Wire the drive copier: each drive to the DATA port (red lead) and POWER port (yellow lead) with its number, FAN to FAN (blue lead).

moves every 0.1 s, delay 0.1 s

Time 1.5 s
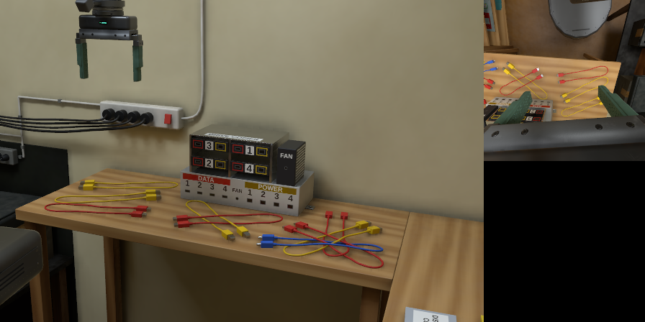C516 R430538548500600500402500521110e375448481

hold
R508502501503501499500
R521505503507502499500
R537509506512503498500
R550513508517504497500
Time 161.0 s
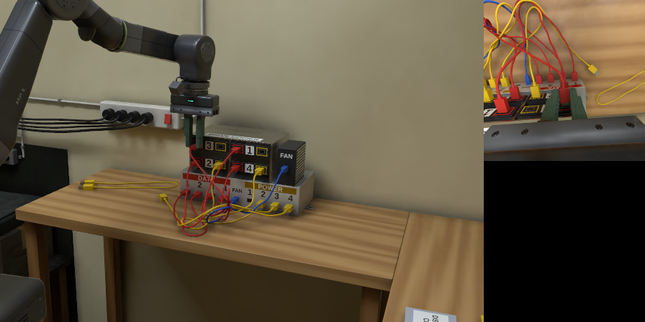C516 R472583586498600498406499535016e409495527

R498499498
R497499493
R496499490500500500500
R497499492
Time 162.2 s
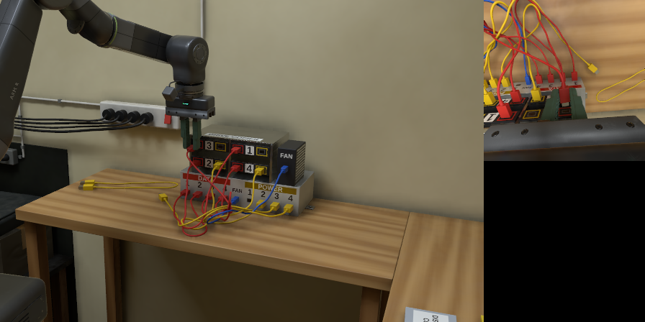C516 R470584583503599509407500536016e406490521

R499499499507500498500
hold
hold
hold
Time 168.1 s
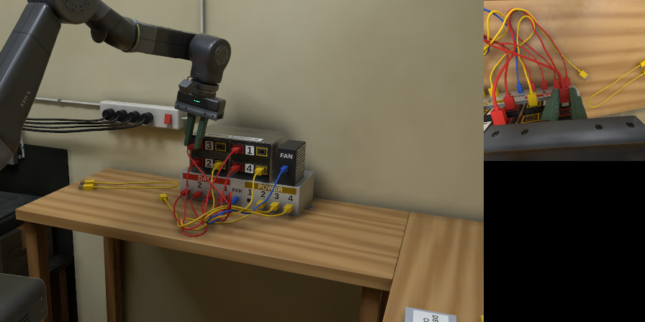C516 R471583583481598500408482535016e414496526

R498499499
R498499500
R499500503
R499500506
R500500507
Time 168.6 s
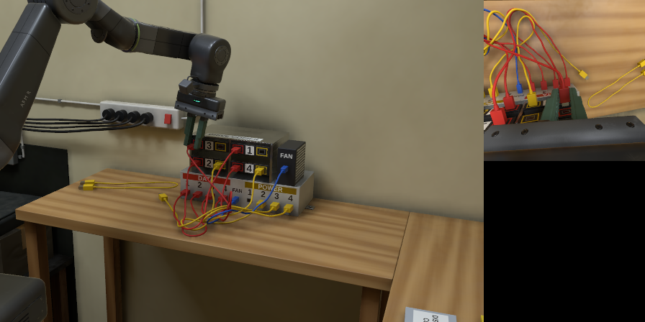C516 R471583584481598500408482535016e414496527

R500499506
R501499505
R501499505
R501499505
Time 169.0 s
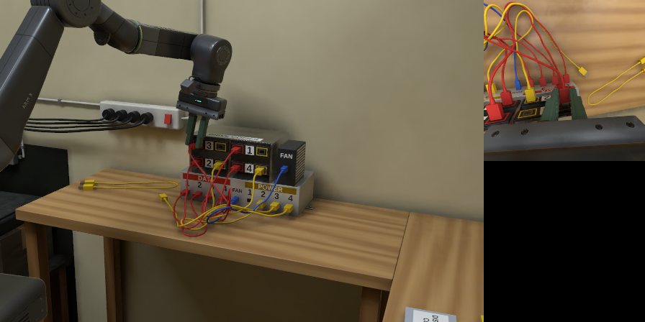C516 R471583586481598500408482535016e415498529

R500499506501501500500
hold
hold
R501499507503500499500
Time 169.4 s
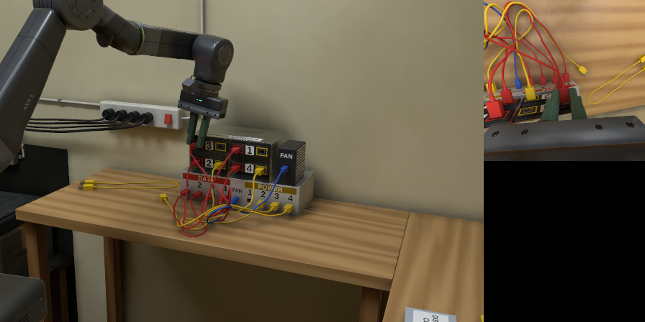C516 R472583587480598499408482536016e416499530

R502499510504500499500
R502499511504501499500
R503499513505501499500
hold
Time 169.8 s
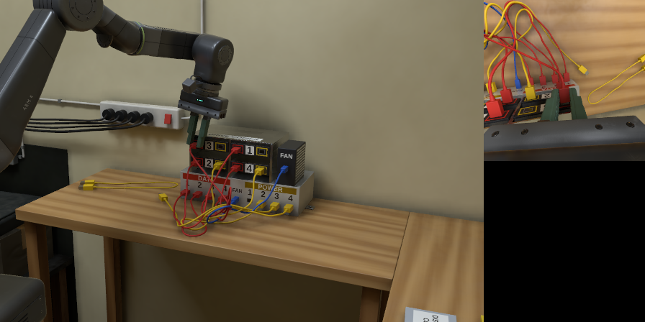C516 R472583587480598500408482536016e416500530

hold
hold
hold
R499500503501500499500
R498500500499500500500
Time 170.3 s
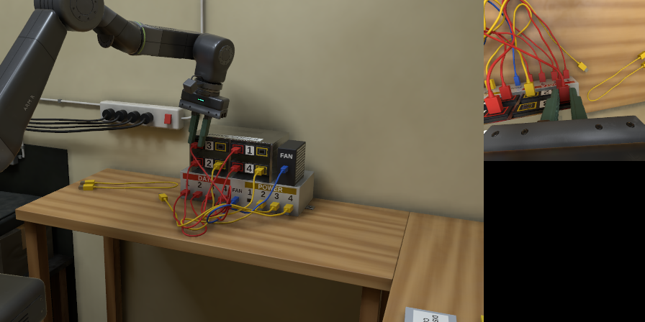C516 R473583589481598502408481536016e416500530

hold
R498500500499499500510
R498500500
hold
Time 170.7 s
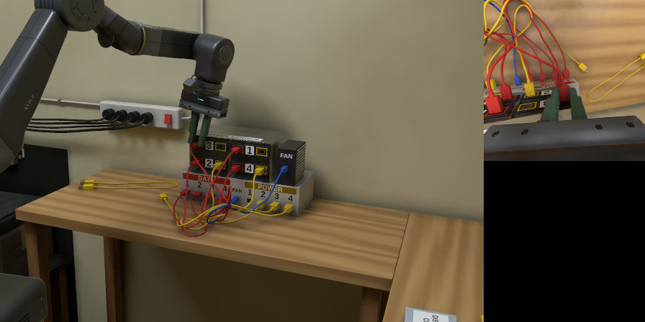C516 R472583589481598500408482536016e416500530

hold
hold
hold
hold
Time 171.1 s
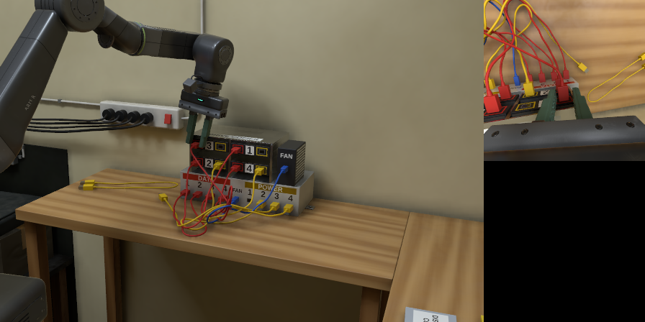C516 R472583589481598500408482535026e416500531

hold
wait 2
R494489491501499500500
R487481482501496499506
R474487476504488495500
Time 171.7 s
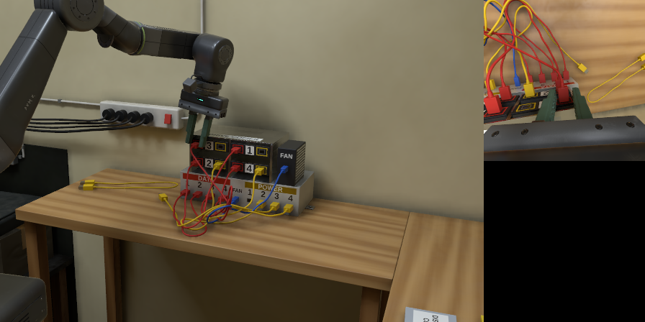C516 R471580587481598500408482534026e413496527

R462503477507479491500
R458519483510475490500
R462531493513475491500
R473540508517480494500
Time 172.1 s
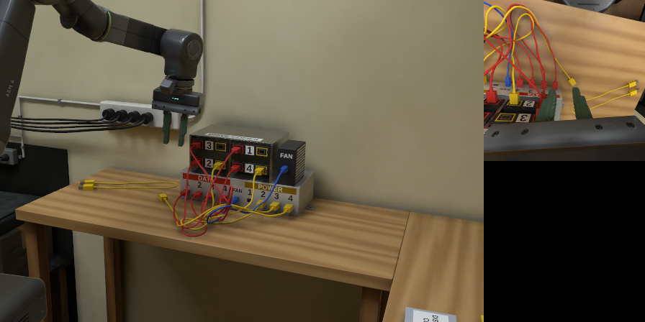C516 R457582580491599506401491508026e401486518

R484542520520486497500
R495542526520492500500
R501539526517496501500
R502534519512498501500
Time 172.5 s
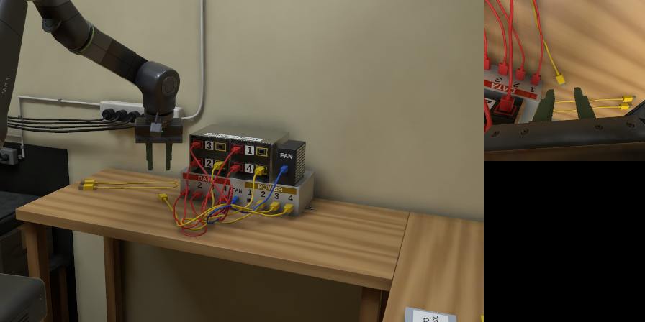C516 R450600587494595530401499484032e400487519

R501527511507500501500
R501515504
hold
R499499499
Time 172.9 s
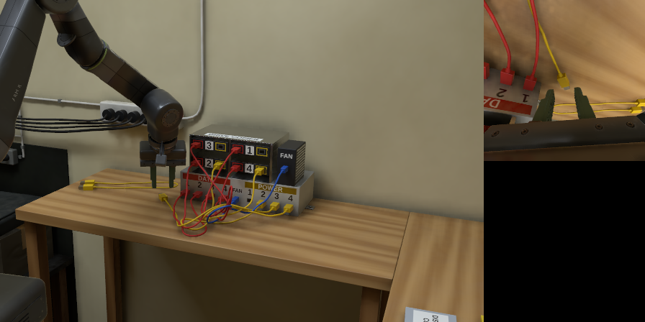C516 R451612593493591540401500483032e406492525

hold
R499501499500499500500
R500508499
R500516499501499500500
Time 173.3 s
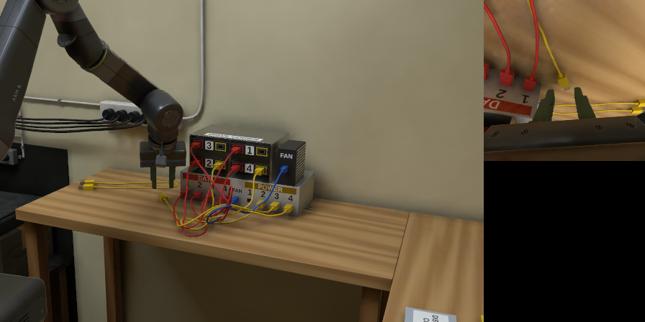C516 R451612593493591541402500482032e406492525

R499518499
R499516499
R499509500
hold
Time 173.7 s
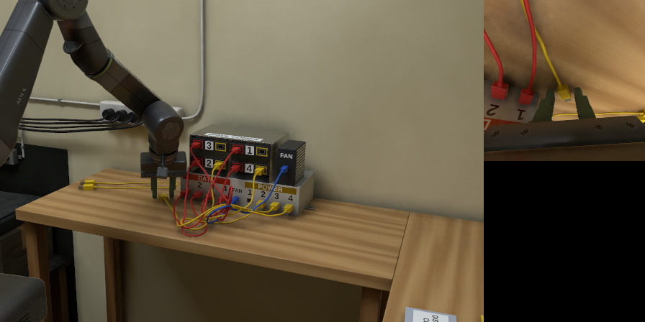C516 R451619593492591541402500482032e409495528

hold
R500499499500500500468
hold
hold
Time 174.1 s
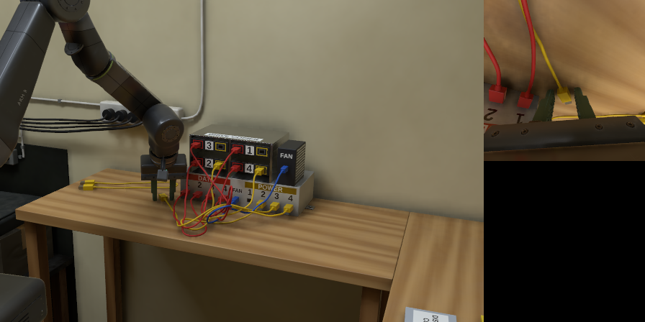C516 R451620593492591541402500482032e410495529

hold
hold
hold
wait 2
R498486497
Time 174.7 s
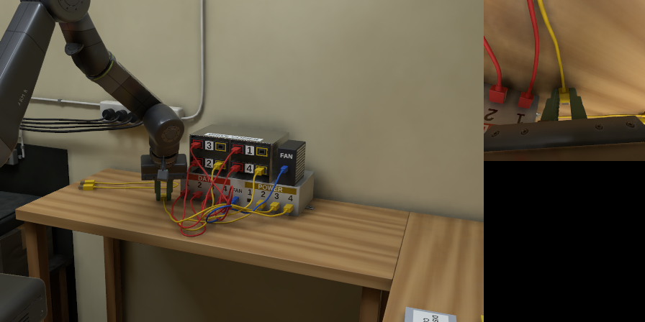C516 R451620593492591541402500482016e410495529

R498471493499500500500
R497459484497500499500
R496456475495501499500
R494457467493502499500
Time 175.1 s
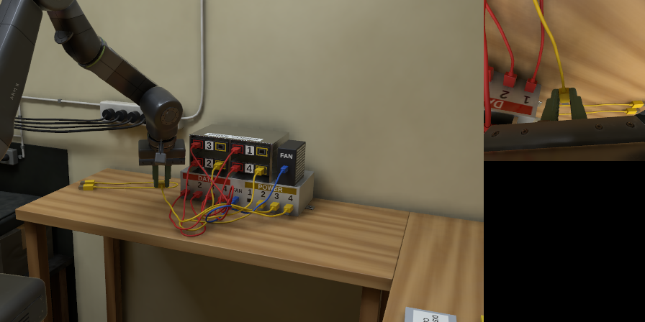C516 R450607588493592539402500482016e405490522

R494461462492502498500
R495462460492502498500
R499463460492504499500
R511464464494509499500
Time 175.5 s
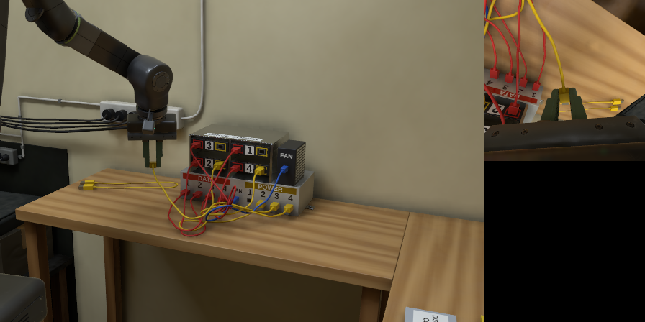C516 R448589570496596527401500486016e393479504

R524466473497513500500
R537475488502517500500
R547485503506520500500
R550493513508520499500
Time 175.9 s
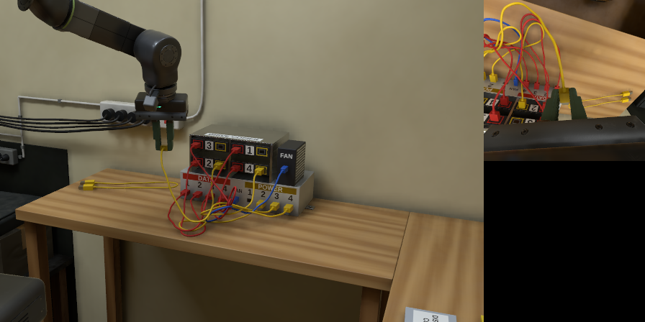C516 R459578563501596528400500506016e392477498

R548498517508518498500
R540504520507515498500
R533509522506512498500
R522513521504507499500
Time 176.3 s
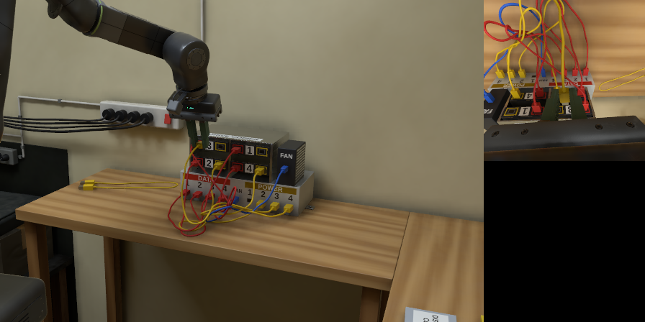C516 R479579570511593536405500531016e401481503

R512513518502504499500
R504508510
R500502503
hold
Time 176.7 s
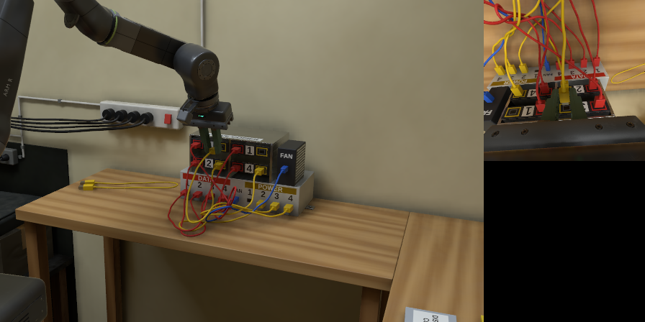C516 R484583576514592538407500536016e407485509

hold
R499499503501500500500
R500498507502500500500
R501499508
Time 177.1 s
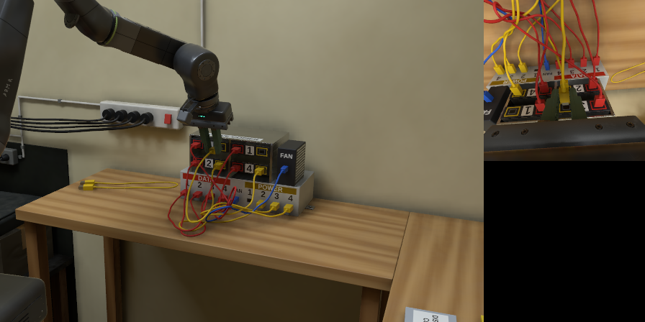C516 R484583577514591539407499536016e407485510

R501499506
R501499505
R501499504
R501499504
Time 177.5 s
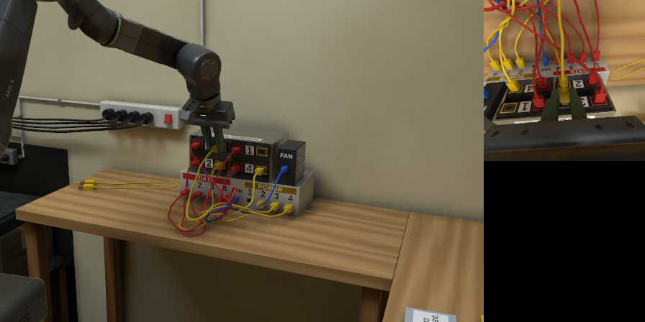C516 R486583580514591539407499536016e408486511

R500499504
hold
R500499502501500499500
hold
hold
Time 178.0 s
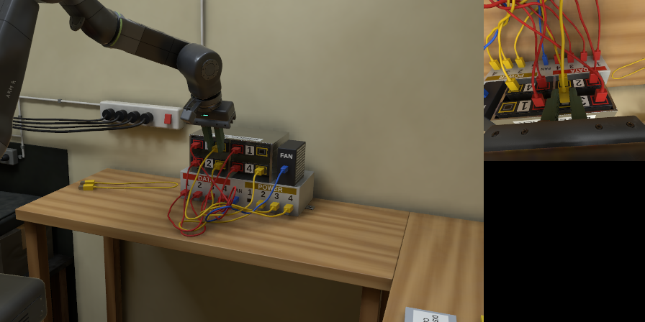C516 R486583580514591539407499536016e409487512

R501499507502500499500
R503500511504500498500
R503500511
R503500511503500499500
R502500511503500499500
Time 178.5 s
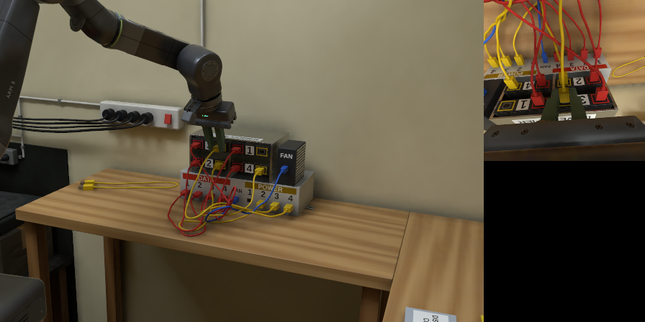C516 R486583582515590540407500536016e409487513

hold
hold
R501500507
R501500506
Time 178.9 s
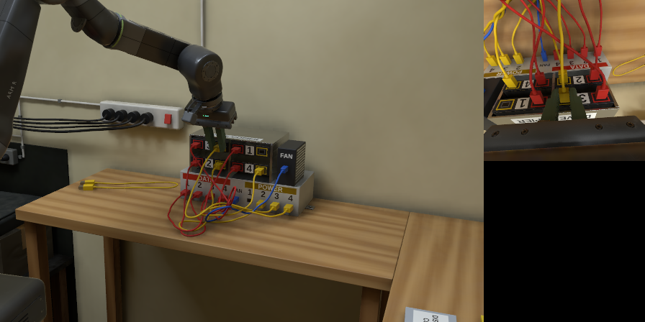C516 R487583583515590541407500536016e409487513

R500499502500500500500
R498498499498500500500
R498498498
R498498498499500500510
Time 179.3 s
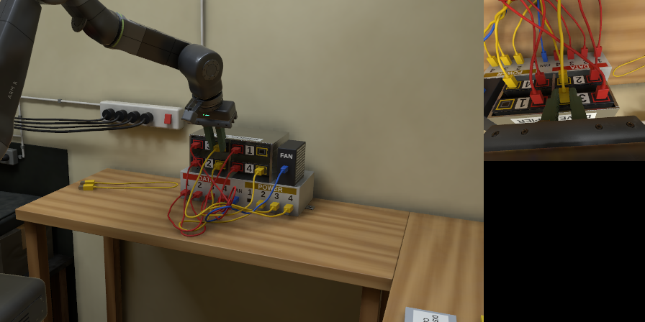C516 R487583583515591539407500536016e409487513

hold
hold
hold
hold
hold
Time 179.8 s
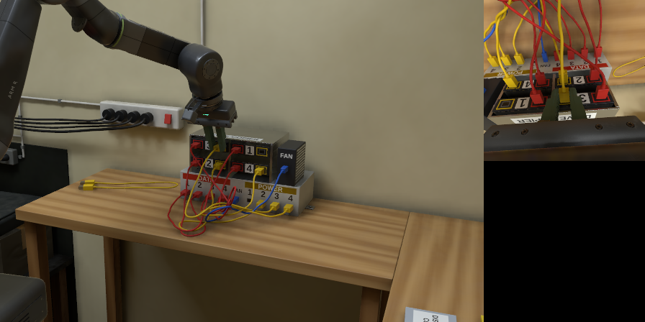C516 R487583582515591539407500536024e409487513

hold
hold
hold
hold
R494489494501498500500
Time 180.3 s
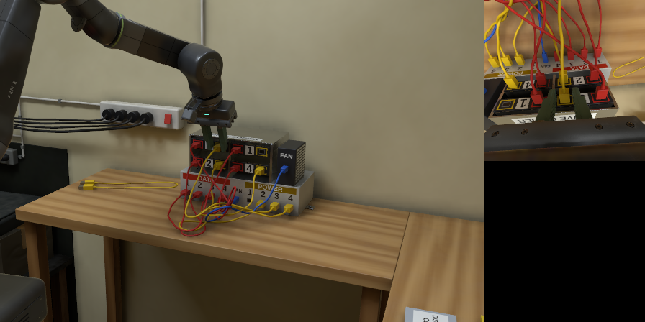C516 R487583582515591539407500536026e409487513

R487478489501495500505
R473474490502487499500
R459479497502478499500
R451487506502473500500
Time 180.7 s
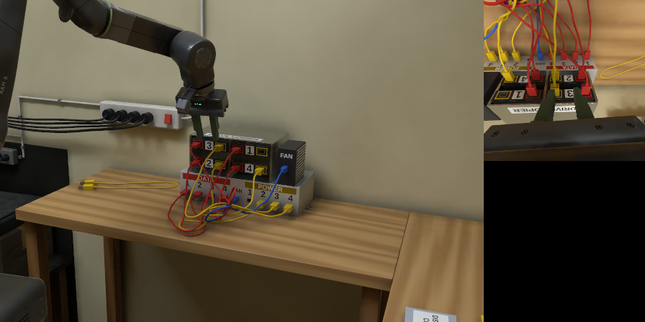C516 R479575579510590542403500523031e404483508

R449495513502470500500
R449502516503469501500
R449504517503469501500
R450507516503470501500
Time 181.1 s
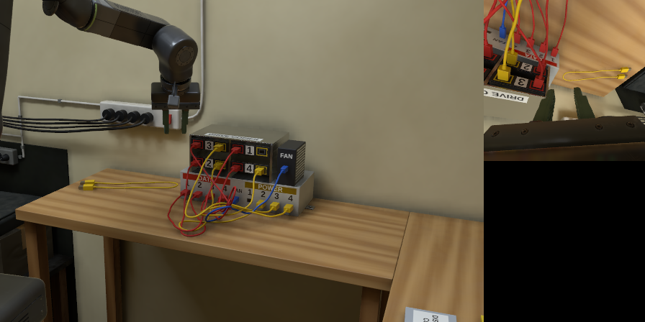C516 R458574586491588546402500480031e398481506

R450511516502470501500
R451515516502471502500
R452518516502471502500
R454521515502472502500
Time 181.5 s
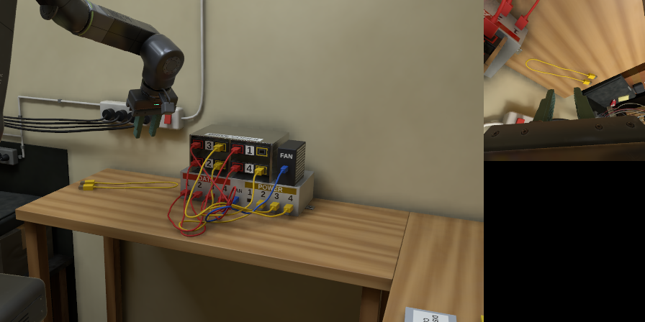C516 R435580595468587539423500436031e397483514

R455524514502473502500
R457526514502474503500
R458528513501474503500
R459529513501475502500
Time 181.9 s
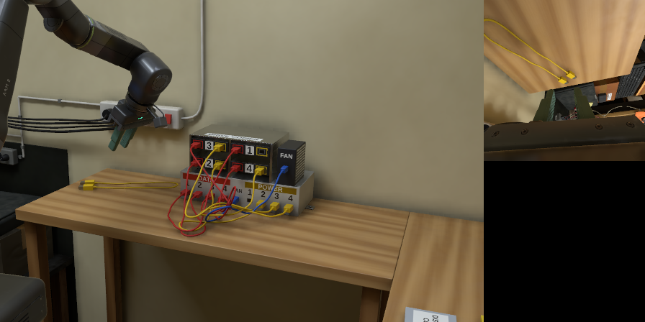C516 R417592602452584525454500411031e398489526

R459529513501476502500
R463529512501478502500
R468529510501481502500
R478527506500487501500
